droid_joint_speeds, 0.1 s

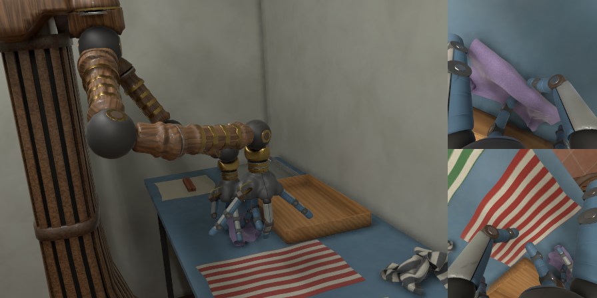R joints 95 69 -112 116 61 -81 -63, 462 -507 148, 0 0 -100, 0 100 0, 28, tips 0 -24 179, 146 0 158, 0 23 179, -146 0 157. L joints 4 30 -76 88 28 -95 66, 458 -175 22, 0 0 -100, -99 12 0, 36, tips 0 28 179, 141 0 162, 0 -28 179, -142 0 161. Torso joints 512. Base. Camera 98 -1669 725, 22 94 -26, 97 -25 -8

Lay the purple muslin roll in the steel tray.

[0.00, 0.00, 0.00, 0.00, 0.00, 0.00, 0.00, 0.86, 0.000, 0.000, 0.000, 0.000, 0.000, 0.000, 0.000, 0.000, 0.000, 0.000, 0.000, 0.000, 0.00, 0.00, 0.00, 0.00, 0.00, 0.00, 0.00, 0.90, 0.000, -0.019, -0.009, -0.038, 0.000, 0.037, 0.000, 0.026, -0.014, 0.039, 0.000, 0.033, 0.000, 0.000, 0.000, 0.00]
